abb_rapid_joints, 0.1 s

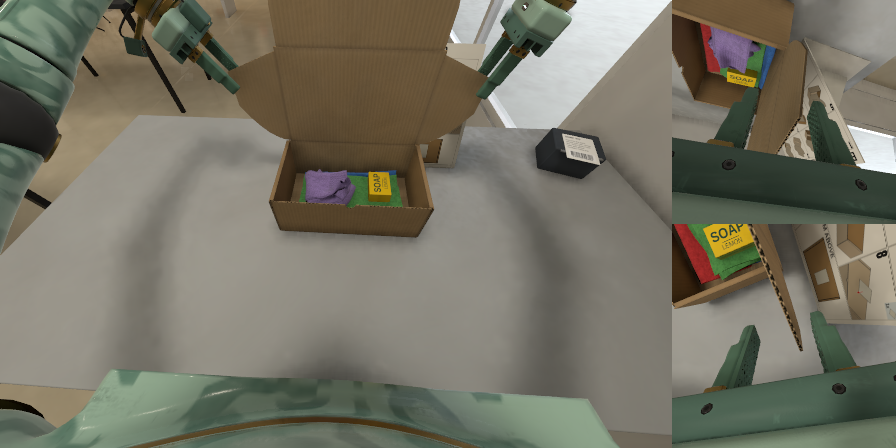R joints 121 28 -105 46 -96 111 -100, 654 -255 267, 4 26 -96, 99 -14 1, 50. L joints 99 31 -57 47 141 -121 -22, 658 234 262, 7 -57 -82, 99 11 0, 49. Torso joints 253. Base. Head 3 56. Camera 174 4 475, 56 3 -83, 5 -100 0
T_ROB_R: MoveAbsJ [120.9,28.4,-104.9,46.5,-96.2,110.9,-99.8], vmax, fine, tool0;
T_ROB_R: g_MoveTo 49.7;
T_ROB_L: MoveAbsJ [99.4,30.8,-56.8,47.3,140.9,-121.2,-22.0], vmax, fine, tool0;
T_ROB_L: g_MoveTo 48.5;
Set_torso [253.2];
Set_base [0.0,0.0,0.0];
Set_head [3.0,56.1];

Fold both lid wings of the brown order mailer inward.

T_ROB_R: MoveAbsJ [120.7,28.3,-105.0,46.3,-96.1,110.9,-100.2], vmax, fine, tool0;
T_ROB_L: MoveAbsJ [99.1,30.9,-56.8,47.7,140.7,-120.9,-22.0], vmax, fine, tool0;
Set_base [0.0,0.1,0.0];
